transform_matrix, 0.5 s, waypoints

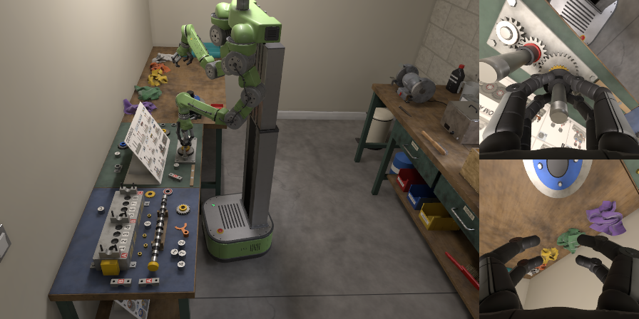R 281 -570 1130, 17 -33 -93, 88 47 0, 52, tips 19 -34 134, 18 34 133, -18 34 134, -18 -34 134. L 330 5 902, 0 1 -100, -50 87 1, 11, tips 19 13 146, 18 -14 146, -18 -14 146, -18 14 146. Base. Camera 482 1741 2023, -21 -78 -58, -97 23 5
right matrix: -0.436 0.884 0.170 0.281 0.820 0.468 -0.329 -0.570 -0.371 -0.004 -0.929 1.130; gripper: 0.052; thumb: 0.019 -0.034 0.134; index: 0.018 0.034 0.133; middle: -0.018 0.034 0.134; ring: -0.018 -0.034 0.134
left matrix: -0.868 -0.497 0.000 0.330 -0.497 0.868 0.006 0.005 -0.003 0.006 -1.000 0.902; gripper: 0.011; thumb: 0.019 0.013 0.146; index: 0.018 -0.014 0.146; middle: -0.018 -0.014 0.146; ring: -0.018 0.014 0.146
base: 0.000 0.000 0.000

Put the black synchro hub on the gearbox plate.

right matrix: -0.436 0.884 0.171 0.281 0.820 0.468 -0.329 -0.570 -0.371 -0.003 -0.929 1.130; thumb: 0.019 -0.034 0.133; middle: -0.018 0.034 0.133; ring: -0.018 -0.033 0.133
left matrix: -0.868 -0.497 0.001 0.330 -0.497 0.868 0.004 0.006 -0.003 0.003 -1.000 0.872; gripper: 0.000; thumb: 0.018 0.003 0.141; index: 0.020 0.001 0.140; middle: -0.016 0.002 0.139; ring: -0.016 -0.001 0.140
